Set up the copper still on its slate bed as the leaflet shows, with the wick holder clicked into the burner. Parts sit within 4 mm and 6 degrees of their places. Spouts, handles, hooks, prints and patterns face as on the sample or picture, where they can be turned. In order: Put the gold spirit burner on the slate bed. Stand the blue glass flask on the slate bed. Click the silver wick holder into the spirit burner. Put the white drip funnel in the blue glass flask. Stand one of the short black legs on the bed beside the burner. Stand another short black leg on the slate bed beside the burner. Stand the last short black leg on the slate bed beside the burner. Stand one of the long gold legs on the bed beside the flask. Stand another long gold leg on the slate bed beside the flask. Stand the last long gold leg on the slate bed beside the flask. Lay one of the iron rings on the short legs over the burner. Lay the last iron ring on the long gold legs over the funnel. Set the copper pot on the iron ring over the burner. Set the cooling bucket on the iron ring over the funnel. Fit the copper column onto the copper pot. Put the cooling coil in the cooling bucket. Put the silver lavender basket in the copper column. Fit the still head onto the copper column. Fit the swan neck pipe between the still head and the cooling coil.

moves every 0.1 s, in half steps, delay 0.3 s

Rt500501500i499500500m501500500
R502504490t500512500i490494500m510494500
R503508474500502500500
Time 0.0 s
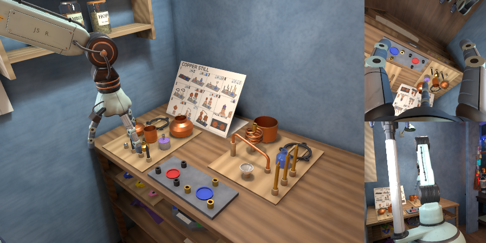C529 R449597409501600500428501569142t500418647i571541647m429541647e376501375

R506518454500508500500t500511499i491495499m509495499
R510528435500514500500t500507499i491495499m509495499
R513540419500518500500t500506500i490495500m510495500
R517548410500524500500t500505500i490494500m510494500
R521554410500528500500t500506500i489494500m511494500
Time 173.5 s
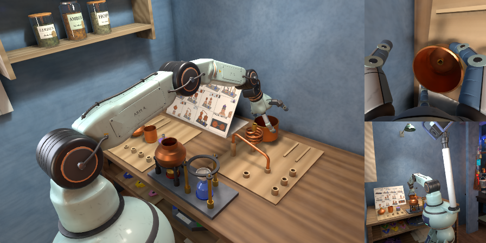C529 R586646505551584516419554476121t500421647i556527646m443529646e492568440

hold
hold
R500480500
R500460500500502502500
R498434498501508504500
R495416495500514508500
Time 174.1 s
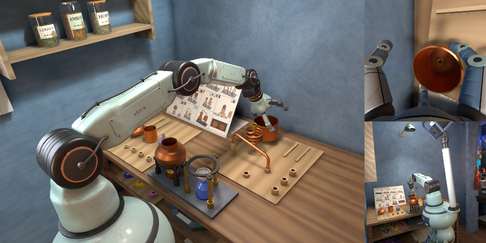C529 R586646505551584516419554476121t500421647i556527646m443529646e492568440

R490400490502522511500
R483398485504528513500
R474408475504532513500
R466418463504534513500
R458440453504534513500
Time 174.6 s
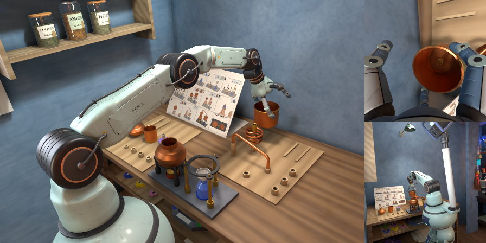C529 R585626504548587511414549488121t500421647i556527646m443529646e492561438

R451456446502536513500
R450476442500536512500
R449488444500534510500
R449492444500536510500
R451492444500536510500
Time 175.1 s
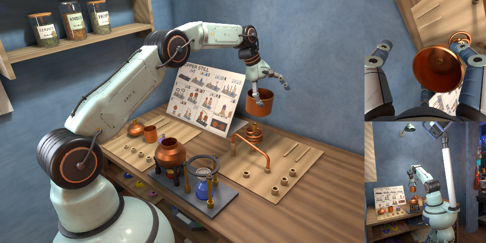C529 R574609492540592500410539518121t500421647i556527646m443529646e486544435

R453492444498534510500
R453492446497534507500
R455492449497536507500
R453490448497536506500
R453488446495536505500
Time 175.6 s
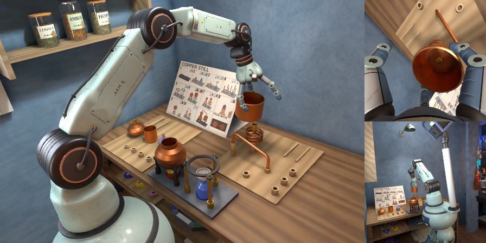C529 R561608476531594489418532547121t500421647i556527646m443529646e478529429

R455486449495536505500
R454486451495536503500
R453486448495536503500
R453488446493534503500
R453490446492536500500
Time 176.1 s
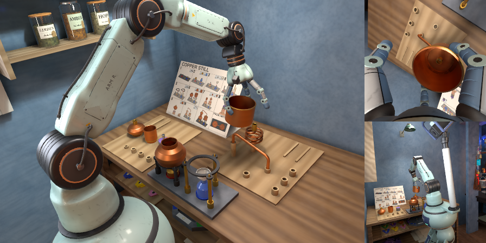C529 R548605462521595477437531571121t500421647i556527646m443529646e472520424

R449492444492536500500
R449494444492534500500
R448498441492534499500
R445500437490536498500
R440502432488536498500
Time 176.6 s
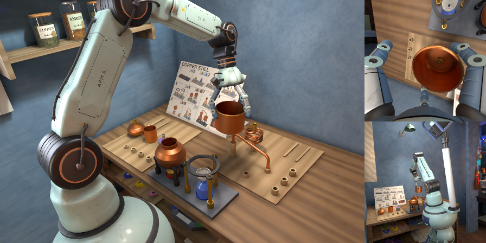C529 R535603447512593466463536586121t500421647i556527646m443529646e465513419

R438504431489534496500
R436506429491530496500
R438508429491526496500
R446512441492520499500
R456516453494514499500
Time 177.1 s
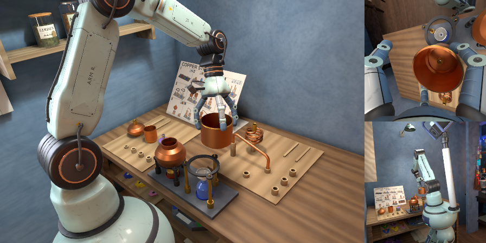C529 R519604429502589455494545589121t500421647i556527646m443529646e457506413

R473516471
R485514483
hold
R498502500
hold
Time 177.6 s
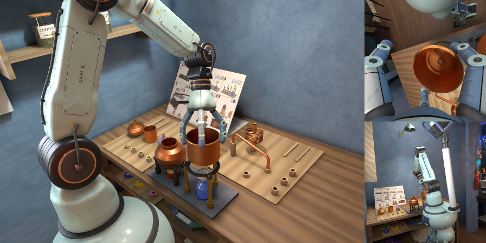C529 R507609415498587451506549587121t500421647i556527646m443529646e451502408

hold
hold
hold
hold
R502500500
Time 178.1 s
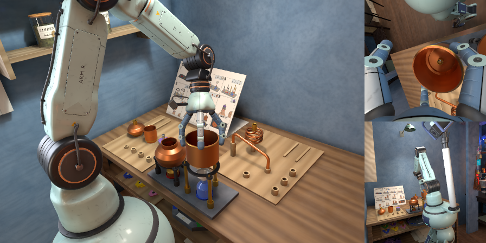C529 R507610415498587451506549587121t500421647i556527646m443529646e451502408

hold
hold
hold
R498500500
R498504500502502498500
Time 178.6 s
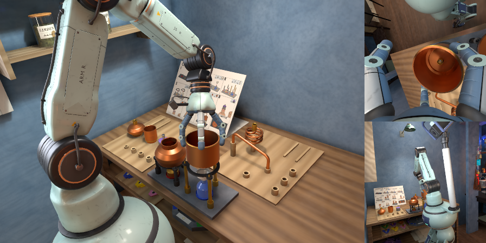C529 R507610415498587451506549587121t500421647i556527646m443529646e452502408

R498508500504502499500
R498508500504500499500
R498510500
R498510498504500499500
R498510498
R498508500
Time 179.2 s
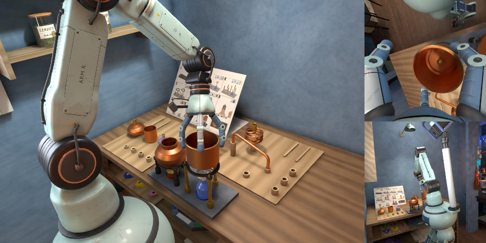C529 R507612415498588452507548588121t500421647i556527646m443529646e452502408

R500508500
R500510500
R500510500
R500510500
R500506500
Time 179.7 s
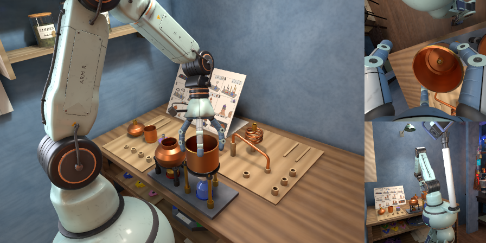C529 R506615414499589454507546588121t500421647i556527646m443529646e452502408

hold
hold
Ri510506500m490506500
hold
Ri511506499m489507499
R500502500i509506499m491506499
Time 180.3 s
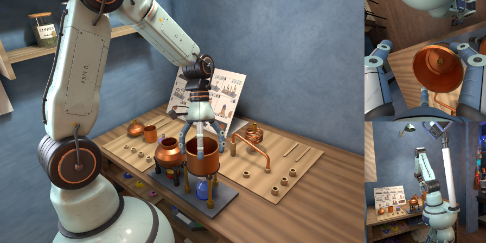C529 R506617414498589454507546588121t500421647i556527646m443529646e453503409

Ri502504500m498503500
Ri498503501m502501501
Ri496501501m505499501
Ri497500501
hold
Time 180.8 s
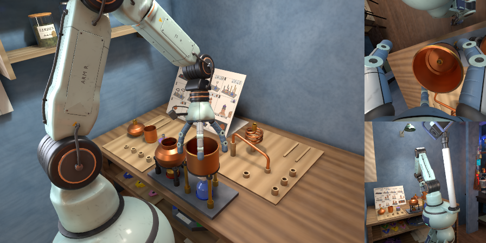C529 R506617414499589454507546588141t500421647i569536645m430538645e453503409

Ri499500500
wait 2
R500488500
R500476500
R500470500
R500474500
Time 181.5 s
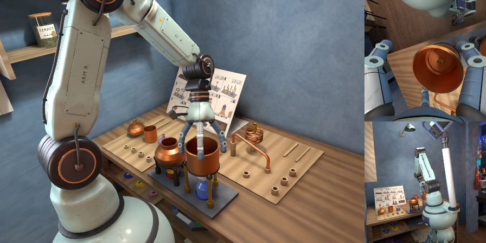C529 R506617414499589454507546588136t500421647i565537646m435537646e453503409

R500484500
hold
hold
hold
R497486506500498500500t500513500i489494500m511494500
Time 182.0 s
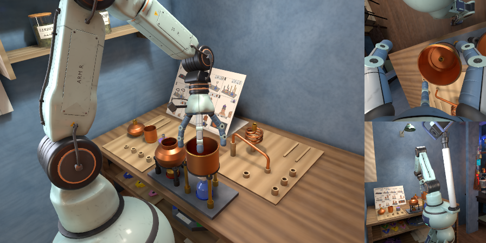C529 R506611414499589454507546589136t500421647i565537646m435537646e450501406

R492470513502498500500
R474464530504494503500t500511500i489494500m511494500
R458468549505492505500t500507500i489494500m511494500
R445478567507488505500t500505500i489494500m511494500
R437490576509486508500t500505500i489494500m511494500
R432498581511484508500t500507499i491495500m509495500
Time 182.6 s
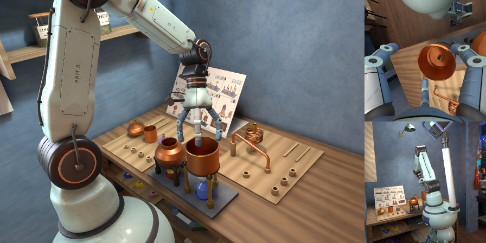C529 R504606418499589455505545589112t500434647i555531646m445531646e447500405

R432504581513482508500t500509500i495498500m505498500
R430510579513480508500t500510500i496498500m504498500
R431514577513478508500t500510500i498499500m502499500
R429518576515478509500t500498500
R428524572515476509500t500510499i484490497m516490497
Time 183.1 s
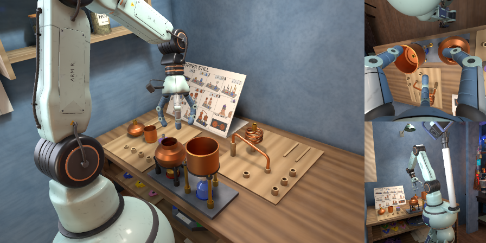C529 R487603438500593462490537592085t500444646i541524647m459524646e438499407

R428530568515476509500t500504500i500499500m500499500
R427538566517476507500t500515498i486492497m514492497
R431542566517476507500t500500501i507505501m493505501
R438546570515476507500t500498500i506504501m494504501
R451546578515476505500
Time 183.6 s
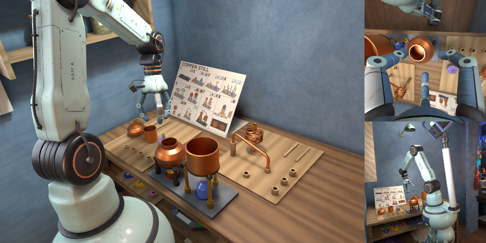C529 R468609458500596473467525591062t500455646i532518645m468518645e433500411

R463546589516476503500t500498500
R477544591514476503500
R486542595514478503500
R494542597514480503500
R498546595512480502500
